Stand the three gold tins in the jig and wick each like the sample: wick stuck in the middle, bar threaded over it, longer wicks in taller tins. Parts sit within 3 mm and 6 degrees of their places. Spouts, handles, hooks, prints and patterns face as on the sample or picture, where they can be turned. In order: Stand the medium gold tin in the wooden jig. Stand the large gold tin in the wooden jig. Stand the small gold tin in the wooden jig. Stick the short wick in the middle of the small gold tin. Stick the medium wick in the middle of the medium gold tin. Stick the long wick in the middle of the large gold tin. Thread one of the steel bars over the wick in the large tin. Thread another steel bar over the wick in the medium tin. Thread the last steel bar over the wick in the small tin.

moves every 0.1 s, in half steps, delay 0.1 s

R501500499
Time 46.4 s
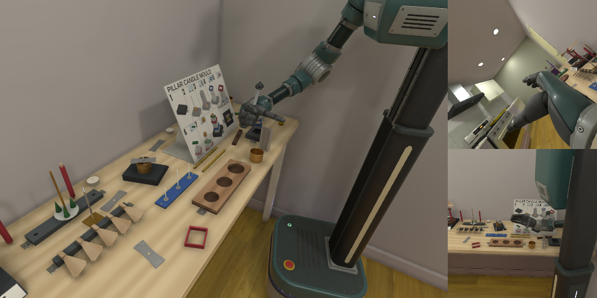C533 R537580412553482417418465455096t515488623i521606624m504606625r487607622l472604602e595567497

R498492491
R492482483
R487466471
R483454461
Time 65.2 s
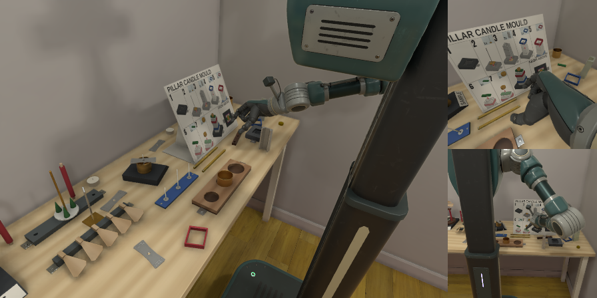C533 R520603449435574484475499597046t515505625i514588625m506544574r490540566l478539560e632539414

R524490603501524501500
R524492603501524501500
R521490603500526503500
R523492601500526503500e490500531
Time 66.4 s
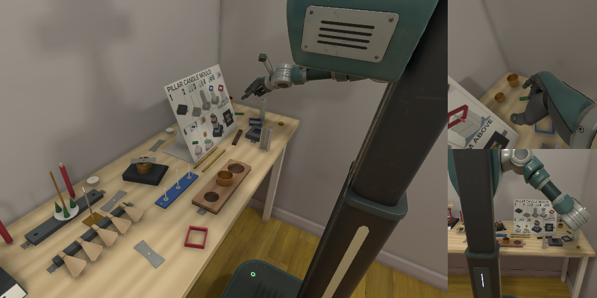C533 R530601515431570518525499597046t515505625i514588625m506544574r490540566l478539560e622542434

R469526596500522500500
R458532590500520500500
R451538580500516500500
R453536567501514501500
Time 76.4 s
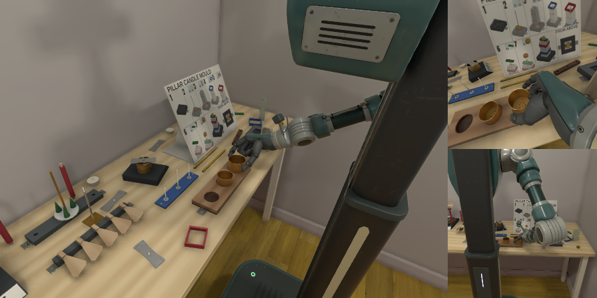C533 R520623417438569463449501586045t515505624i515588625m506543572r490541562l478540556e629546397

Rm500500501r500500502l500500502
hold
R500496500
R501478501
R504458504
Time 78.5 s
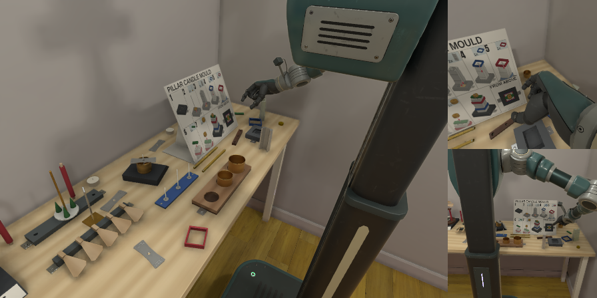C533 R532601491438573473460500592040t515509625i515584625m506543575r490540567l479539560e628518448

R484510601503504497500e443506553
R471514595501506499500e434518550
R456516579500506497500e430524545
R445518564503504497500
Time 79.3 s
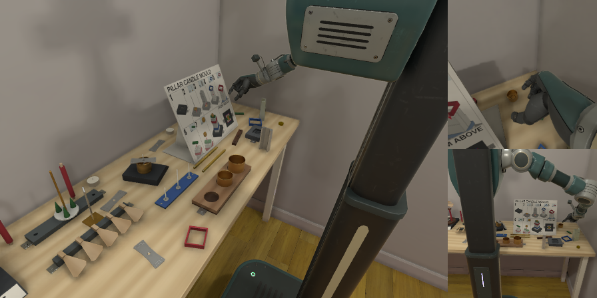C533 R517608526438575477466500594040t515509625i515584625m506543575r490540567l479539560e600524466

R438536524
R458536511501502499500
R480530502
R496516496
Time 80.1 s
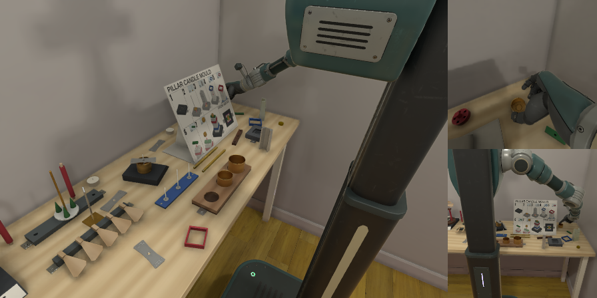C533 R503619532439576479467500594040t515509625i515584625m506543575r490540567l479539560e582535467

R494510497
R489520494
R489530494
R493534495t500502500i499498500
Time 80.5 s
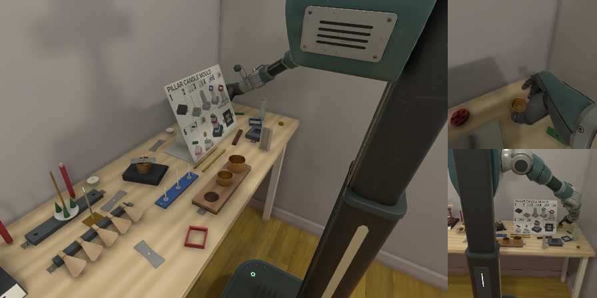C533 R502622532439576479467500594040t515509625i515584625m506543575r490540567l479539560e577538465

R496528496t500504500i499495500
R500520494t500504500i500495500
R502510496t500504500i500495500
Rt500503500i500495500
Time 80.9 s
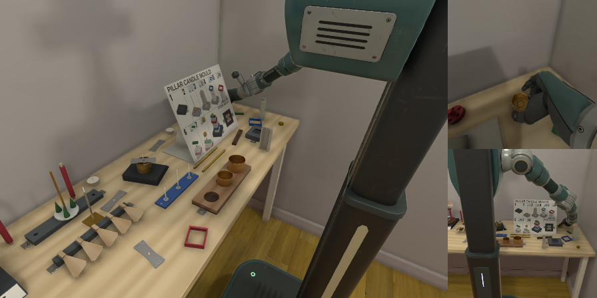C533 R501628532439576479467500594034t515513625i515580625m506543575r490540567l479539560e572543463

Rt500503500i500495500
Rt500504500i500495500
Rt500504500i500495500
Rt500504500i500495500
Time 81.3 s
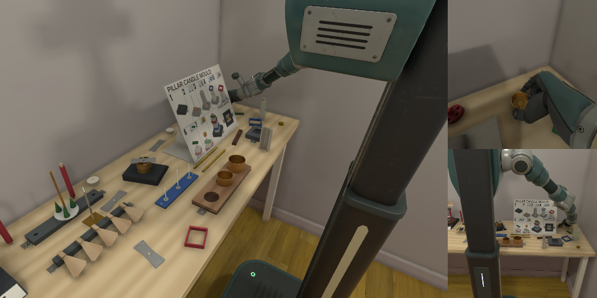C533 R501628532439576479467500594027t515517625i515574625m506543575r490540567l479539560e571543463

Rt500504500i500495500
Rt500501500i500498500
Rt501506499i501494499m500500499r500500499l500500499
Rt501510498i501490498m500500497r500500497l500500497
Rt501512498i501488497l501500497
Rm500500497r500500497
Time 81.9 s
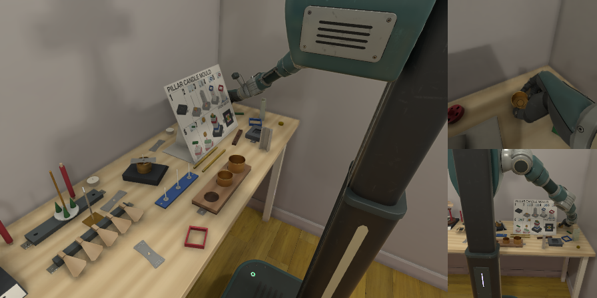C533 R501628532439576479467500594023t515519624i515571626m506543573r490540565l478539559e571543463

R503496494t501512498i502487497m500500497r500500497l501501498
R505494493i502488498m500500497l501500498
R503494494m500500497r500500497l500500498
Rm500500497r500500497l500500498
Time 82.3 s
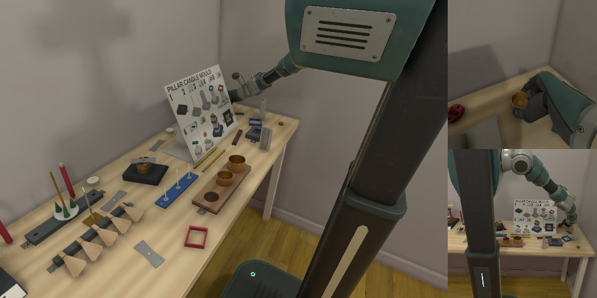C533 R501628531439576479467500594023t515519624i515571625m506543569r490540562l479540556e573542463

hold
Ri501488497m500500497r500501497l500501498
R500492497
R499474499
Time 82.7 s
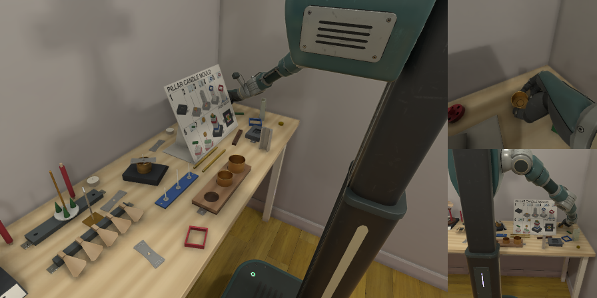C533 R501628531439576479467500594023t515519624i515570625m506543566r490540558l479540553e573542463

R503452500m500501498r500501499l500501498
R519428497501498499500
R536418486500496500500
R562428470500494500500t500513498m500501499r499501499
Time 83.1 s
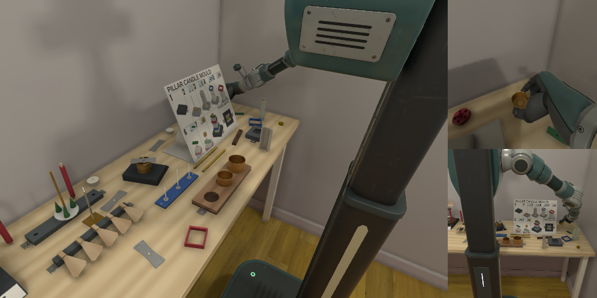C533 R503617531440577479466499594023t515519624i515570625m506544563r490541557l478542551e581535467

R580444457500490500500
R584456453500488500500
R580464451499488501500
R567472443499488501500e559450487
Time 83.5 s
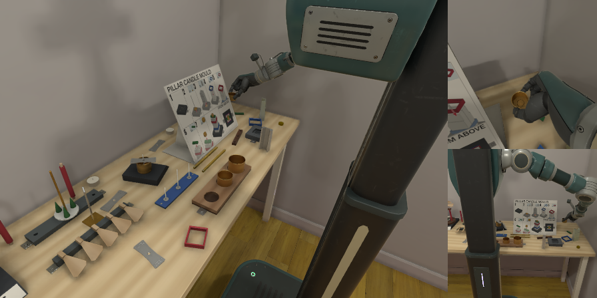C533 R519606523441577475460500592024t515519624i515570625m506545563r490542556l478542551e601521467

R555478436500484500500e544448492
R543482425500482500500e537454490
R531486409500478500500
R519490396499474501500
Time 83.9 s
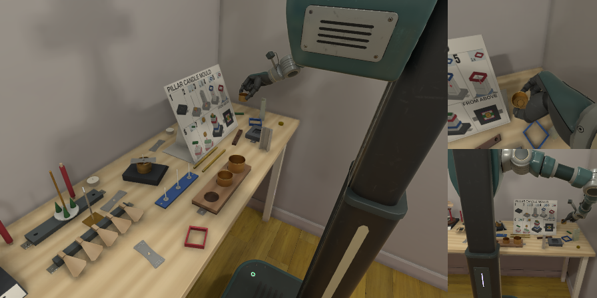C533 R530601506445577467448500585024t515519624i515570625m506545563r490542556l478542551e615508464

R505494393499472501500
R492498391500470500500
R483500390500470500500
R479502392500472500500
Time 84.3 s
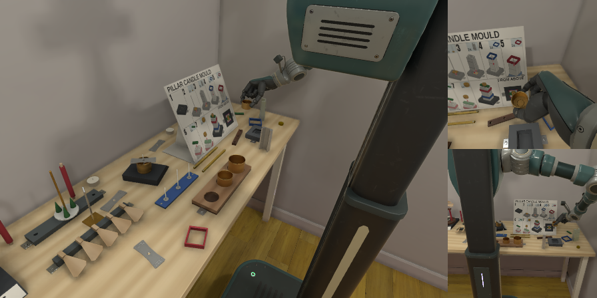C533 R530601486452577457433499574024t515519624i515570625m506545563r490542556l478542551e618506462

R476506394499472499500
R473506394500470500500
R472504393500470500500
R472506393500472500500
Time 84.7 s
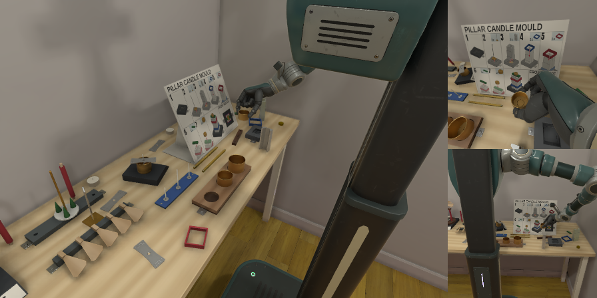C533 R525602463462577448419500558024t515519624i515570625m506545563r490542556l478542551e618506462

R470506394500472500500
R469506395500472500500
R467506400500474500500
R469506404497474500500
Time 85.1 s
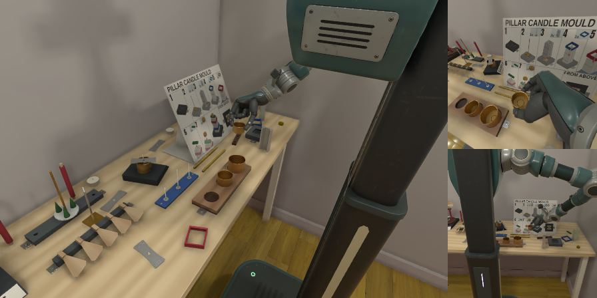C533 R519604440474577442409500540024t515519624i515570625m506545563r490542556l478542551e613510464

R470508408497474500500
R470508414500476500500
R470506414500478500500
R470506417500478500500
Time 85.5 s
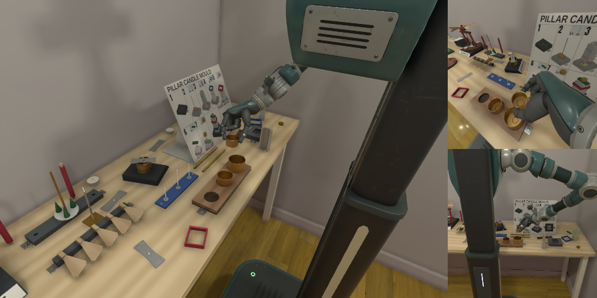C533 R513606419486576437402500522024t515519624i515570625m506545563r490542556l478542551e600518469

R470508417500478500500
R467510411500476500500
R463510401501472499500
R463518398501472499500
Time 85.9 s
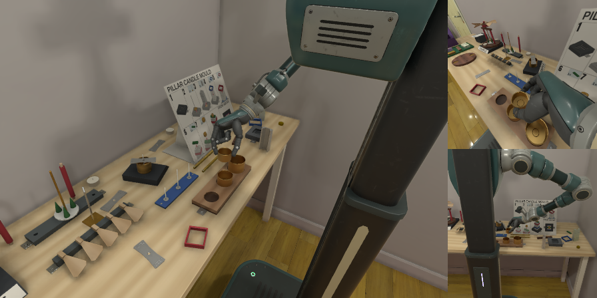C533 R507608403495576435400500507024t515519624i515570625m506545563r490542556l478542551e588523472

R466526404501474499500
R475540423500480500500
R481550447500486500500
R491546470500492500500
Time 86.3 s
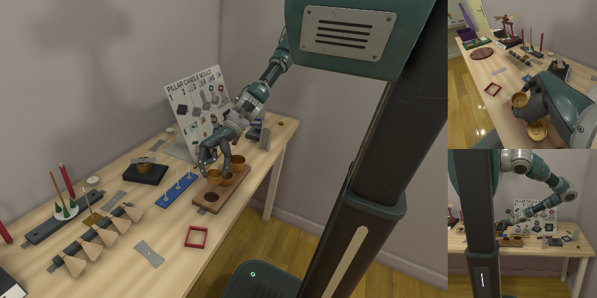C533 R500615385507576436400500490024t515519624i515570625m506545563r490542556l478542551e567532470

R496534487
R500520497
hold
hold
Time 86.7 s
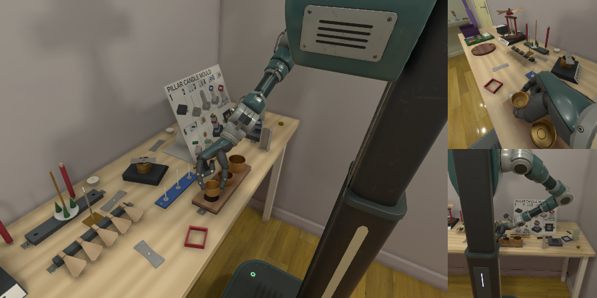C533 R500621382508576436401500488024t515519624i515570625m506545563r490542556l478542551e563538467

hold
hold
hold
R501502499
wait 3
R500510497
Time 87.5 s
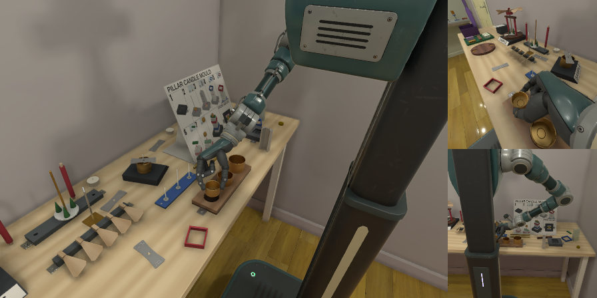C533 R500621383508577436401500488024t515519624i515570625m506545563r490542556l478542551e563538467

R500518497
R500522497
R500520497
R500520497
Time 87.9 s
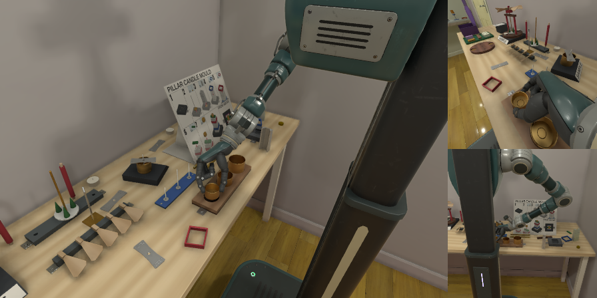C533 R500625382508576436401500488024t515519624i515570625m506545563r490542556l478542551e563540465

R500516497
R501510499
hold
hold
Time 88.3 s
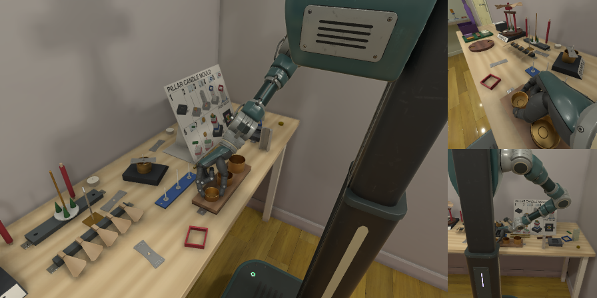C533 R499628382508576436401500488024t515519624i515570625m506545563r490542556l478542551e563542463

hold
Rt500506499i501494499
Rt499500500i500499500
Rt500499500i500501500
R500502497t500498500i500502500
Rt500498500i500502500
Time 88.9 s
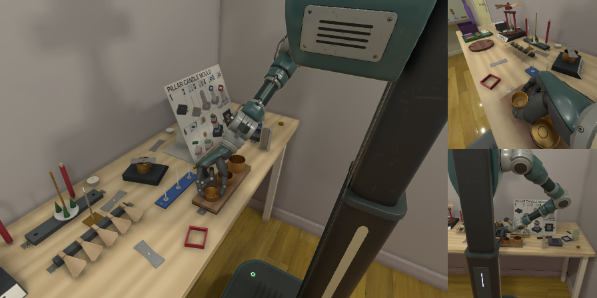C533 R499628382508576436401500488025t515518625i515572626m506545563r490542556l478542551e563542464

Rt500497500i500503500
Rt499492500i500510500m500499504r500500503l500499503
Rt499491500i500512500m500498507r500499504
Ri500511500m500498507r501497505l501498506
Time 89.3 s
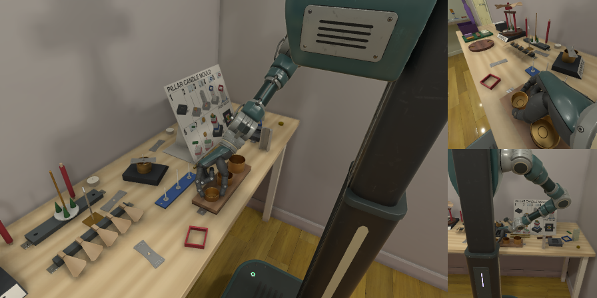C533 R499628382508576436401500488029t516515625i515575625m506545563r490542557l478541551e563542463

Rt499495500i500507500m500500506r500499505l500499504
Rt498497500m500500505r500500504l500500503
Rt499503500i500499500r500500504l501500503
Rt499509500i500493500m500500501r500500502
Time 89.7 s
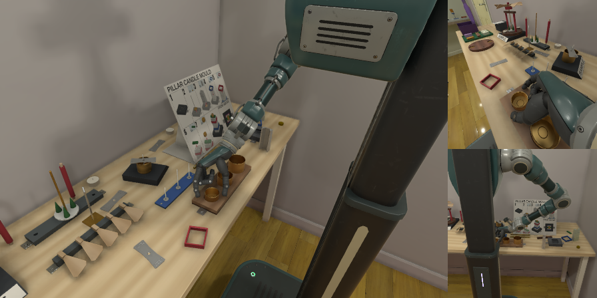C533 R499628382508576436401500488041t516509625i515586625m506543573r490540564l478540557e563542463

Rt499514499i500488500m500500497r500501498l501500499
Rt499513498i500488499r500500497
R501490499i500490499m500500497r500500497
R501472499t499506499m500500497r500500497l500500498
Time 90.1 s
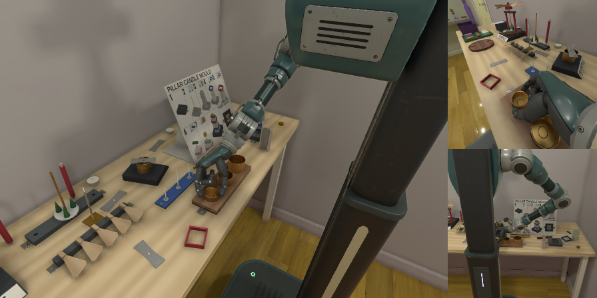C533 R500628382508577436401501488023t516521624i516574625m506543571r490541563l479540557e563541464

R486454499506500500500t500501500i500500501m500500497l500500498
R462442500514502501500t500498501i500503500r500501498e445454529
R439448499524502502500t501502501i500498500m500500501r500500501l500500501e417450522
R425466498531502504500t501507500i501493499m500500501r500501500l501500500e402460506
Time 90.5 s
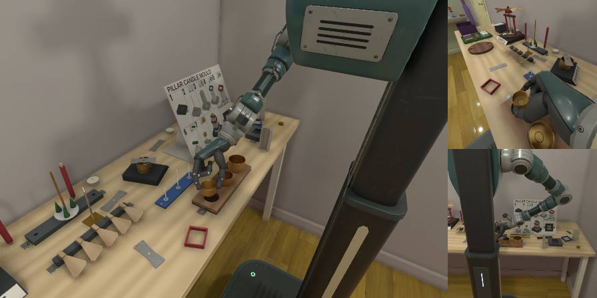C533 R494618383507581441401501489025t515520624i515576625m506543568r490541560l479540555e553533468

R419482498534502504500t501512498i501488498m500501498r500501498l500501498e400470492
R419492498534504504500t500509498i501491498m500500497e400478480
R425498498532504503500t500506499i500494499m500500497r500501497e411482474
R435500497527502503500t500505499i500496499m500500499r500500499e426486473
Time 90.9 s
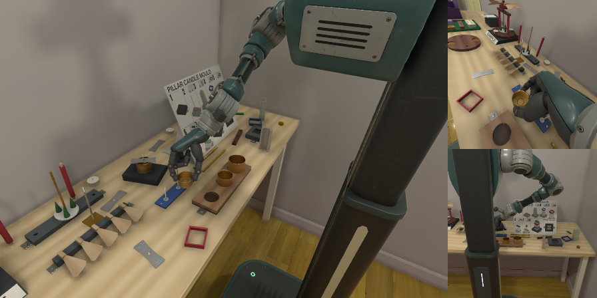C533 R477615384503593462400500491022t515522624i515573625m506544566r490542559l478541553e533528465

R452502498521502502500i500496500
R466506499515502502500m500500501r500500501
R482506498i501495500
R493502498504500502500i501494499l501500501
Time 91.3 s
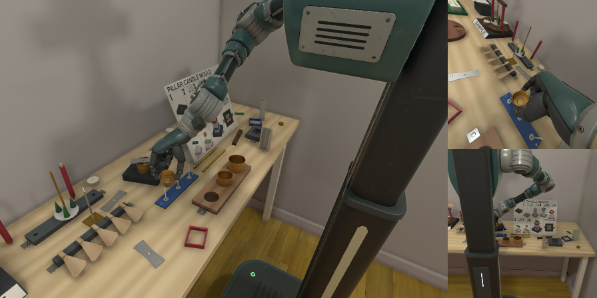C533 R468616384502597475400500492022t515522624i515575625m506544566r490542558l478541553e525527461

R500500497
hold
hold
hold
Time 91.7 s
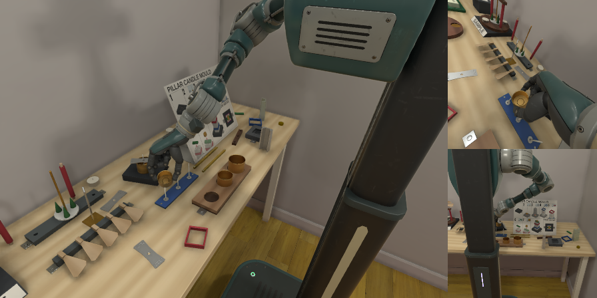C533 R467617384502597476400500492022t515522624i515574625m506544566r490542559l479541554e524528460

R500508492
R502516485
R501520480
R502522479
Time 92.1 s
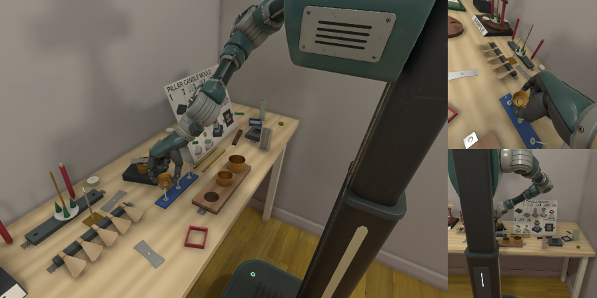C533 R467619382502597476400500493022t515522624i515574625m506544566r490542559l479541554e524530458

R499520482
R501516486
hold
R502502496
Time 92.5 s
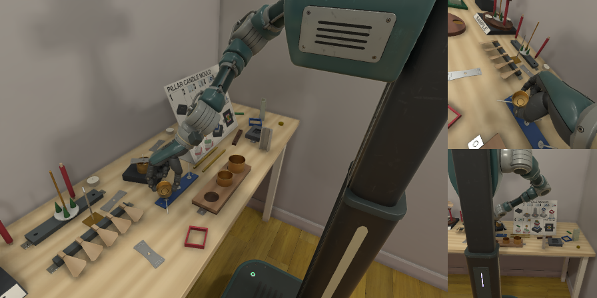C533 R467623380502597476400500492022t515522624i515574625m506544566r490542559l479541554e524533456

hold
hold
Rt500504500i500496500m500500501r500499501
Rl500499501
hold
Rm500500501
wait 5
R501488499r500500501e493486504
R501476499
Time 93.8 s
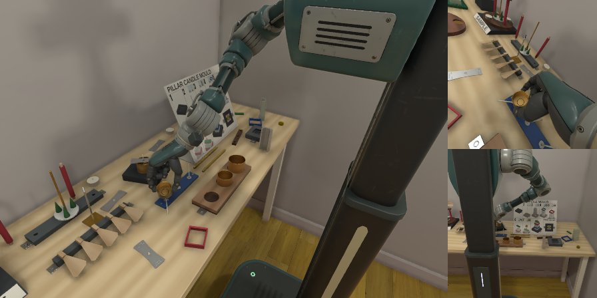C533 R467623380502597476400500492023t515521625i515574626m506544568r490541560l479540555e524534456

R500472497
R500478497m500500501
R500486497
Rl500500501
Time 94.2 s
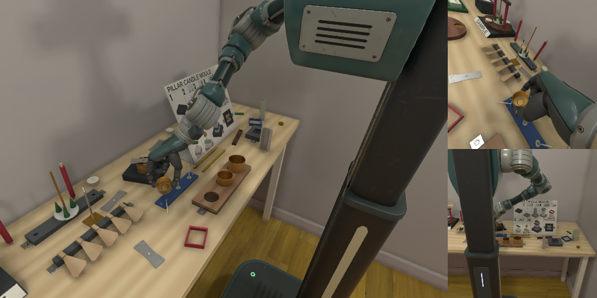C533 R467618380502597476400500493023t515521625i515574626m506544568r490541561l479540555e522530457

hold
hold
R513498499496504498500
R528498501492510497500
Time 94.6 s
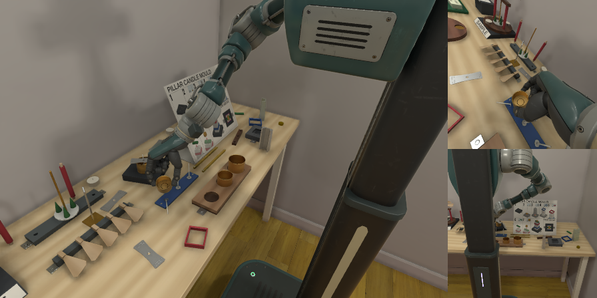C533 R467617380502597476400500493023t515521625i515574626m506544569r490541561l478540556e522530458

R545496505486516494500
R558494504483520494500
R565492506482522492500e567514525
R571494506479522492500e573510526
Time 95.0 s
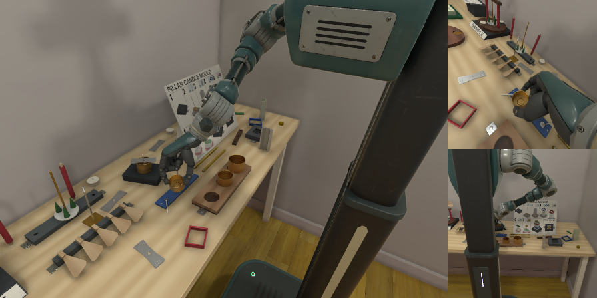C533 R477616380502594466400504505023t515521625i515574626m506544569r490541561l478540556e532533462

R569494507478524491500
R571494506478524491500
R568496506479522492500
R562500505482520492500
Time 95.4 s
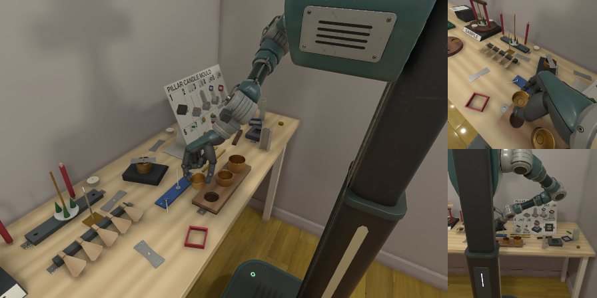C533 R494614382500586449404514523023t515521625i515574626m506544569r490541561l478540556e553536467

R545514502487514495500
R524530500492508497500e527512494
R509534498e507512493
R501526499
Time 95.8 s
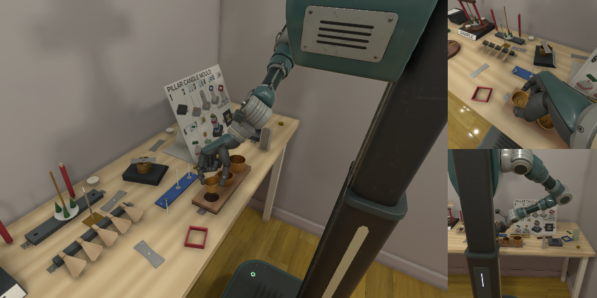C533 R500619382499582443406518528023t515521625i515574626m506544569r490541561l478540556e560538466

R501514499
R501504499
hold
hold
R499500499500496503500
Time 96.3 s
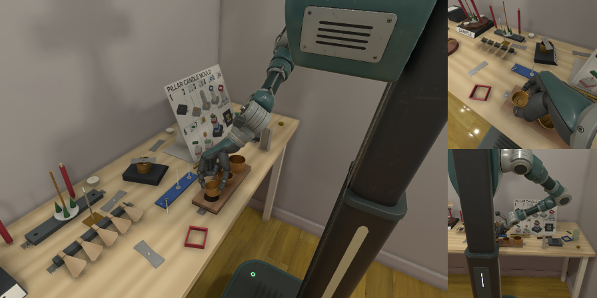C533 R500621382499582443406518528023t515521625i515574626m506544569r490541561l478540556e561539466

R499502499498490507500
R499502499495482510500
R499502499492476512500
R499500499492472515500
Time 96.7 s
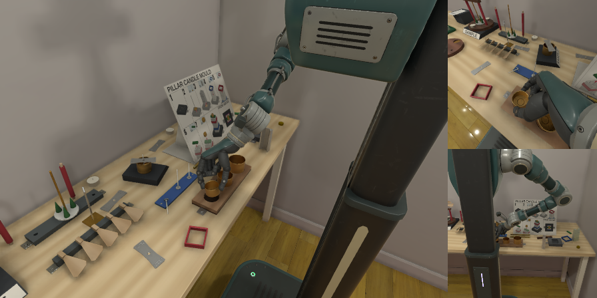C533 R500621382500581442403515521023t515521625i515574626m506544569r490541561l478540556e561538466

R500502500492472515500
R501502499494476514500
R500502497494480511500
R500500497495486507500
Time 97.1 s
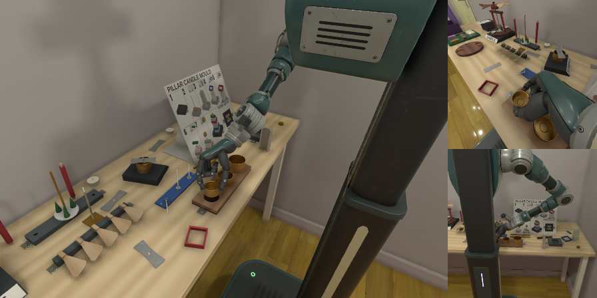C533 R500621382503578437400504499023t515521625i515574626m506544569r490541561l478540556e564538467

R499500499497490506500
hold
hold
hold
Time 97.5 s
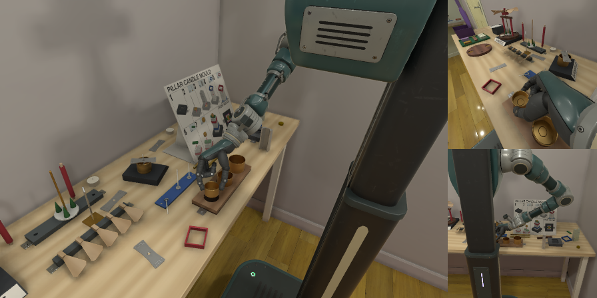C533 R500622382505577436400500493023t515521625i515574626m506544569r490541561l478540556e564538466

R500508497
R500518497
R500522497
R501522499
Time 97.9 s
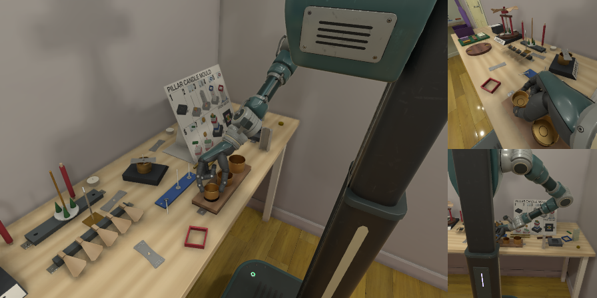C533 R500625382505577436400500493023t515521625i515574626m506544569r490541561l478540556e565540465

R501520499
R501516499
R500510497
hold
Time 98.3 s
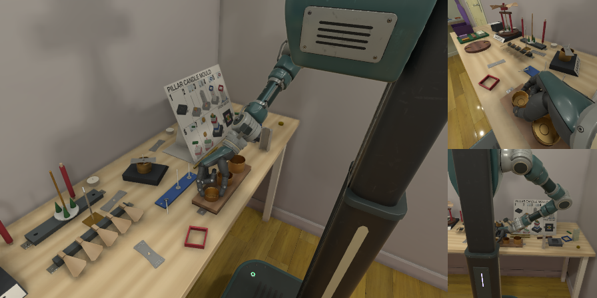C533 R500628382505576436400500493023t516521625i515574626m506544569r490541561l478540556e566542463

hold
Rt499502500i500498500
Rt499500500i500501500
Rt500499500
Rt500498500i500502500
Rt500497500i500502500
Rt500496500i500504500
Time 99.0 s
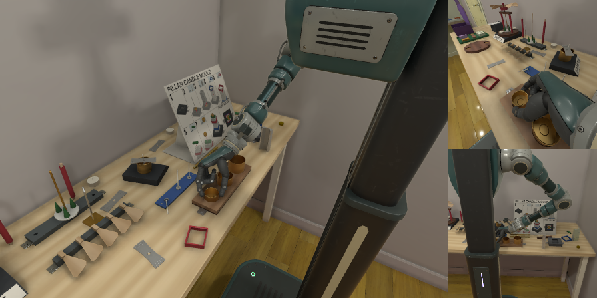C533 R500628382505577436400500493024t516520625i515575626m506544569r490541561l478540556e566543463

Rt499491500i500509500m500500502r500500502l500500501
Rt498490500i499509500m500500504l500500502
Rt498491499i499508499m500500504
Rm500500503r500500502l500500502
